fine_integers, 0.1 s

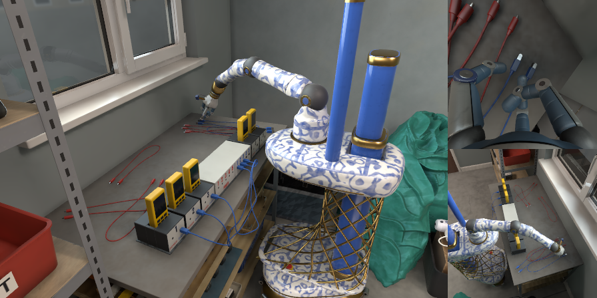R 746 -257 808, 49 8 -87, 28 -96 6, 26, tips 0 -38 142, -18 -10 95, -4 2 144. Base. Camera -190 1212 1501, 42 -78 -47, -89 -46 -4
74615,-25750,80775,-29918,-4461,-8077,2594,0,-3784,14181,-1791,-996,9518,-403,215,14438,0,0,0

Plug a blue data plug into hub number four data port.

75625,-25481,78947,-30009,-4433,-8206,2590,0,-3793,14180,-1783,-989,9516,-397,200,14440,-1,-9,0
